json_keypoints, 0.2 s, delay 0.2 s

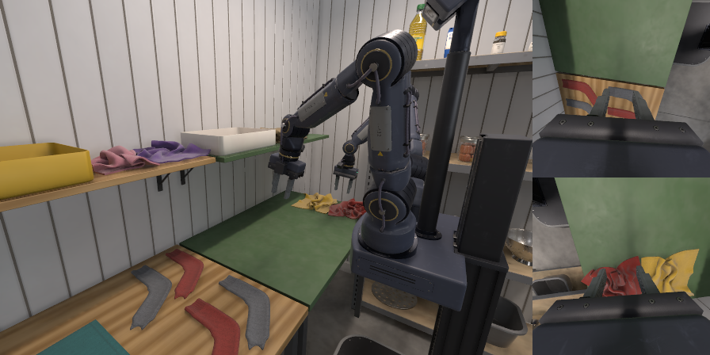R 364 -348 177, 10 0 -99, 99 1 10, 54. L 389 215 312, 21 0 -98, -98 0 -21, 41. Base. Camera -39 904 585, 56 -79 -27, -82 -58 1
{"right": {"points": [351.5, -348.1, 296.8, 326.8, -348.1, 173.7, 400.3, -347.6, 181.1]}, "left": {"points": [363.5, 215.1, 428.8, 359.0, 215.4, 305.1, 418.4, 215.3, 317.9]}, "base": [0.0, 0.0, 0.000]}

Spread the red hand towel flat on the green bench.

{"right": {"points": [350.9, -395.9, 235.3, 315.5, -396.3, 112.9, 400.8, -395.6, 118.1]}, "left": {"points": [363.5, 214.9, 428.8, 359.0, 215.2, 305.1, 418.3, 215.2, 317.8]}}
